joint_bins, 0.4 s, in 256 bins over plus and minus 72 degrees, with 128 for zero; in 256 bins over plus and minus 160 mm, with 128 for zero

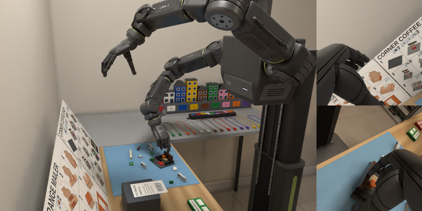R joints 53 60 -92 102 98 -55 -76, 340 -230 851, -7 -14 -99, -31 94 -11, 37, tips 13 5 104, 13 73 105, 5 37 63, -8 34 56, -18 33 50. L joints 124 12 -110 87 88 -69 76, 568 -22 1250, 0 0 -100, -100 0 0, 81, tips 13 10 103, 18 -89 104, 3 -90 105, -11 -90 102, -24 -88 86. Torso joints 835. Base. Camera 697 898 1412, -27 -92 -29, -96 27 1

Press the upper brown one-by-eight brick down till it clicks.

129 127 126 125 130 129 126 122 128 128 128 128 129 128 128 128 128 128 128 128 128 128 128 127 127 128 126 128 128 127 255 128 128 128 128 128 128 128 128 128 128 128 128 128 128 128 127 128 128 128
